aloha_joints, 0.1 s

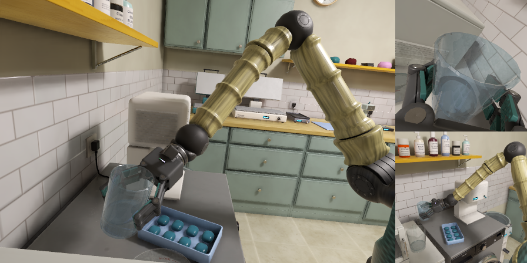R joints 156 27 2 117 -68 24 6, 813 -246 209, 77 49 -41, 62 -74 26, 82. Torso joints 523. Camera 843 175 489, -37 -89 -27, -93 35 10
[2.720, 0.473, 0.040, 2.037, -1.191, 0.415, 0.103, 0.73, 0.523]

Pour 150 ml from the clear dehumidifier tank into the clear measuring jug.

[2.714, 0.589, 0.088, 2.002, -1.515, 0.337, 0.476, 0.68, 0.523]
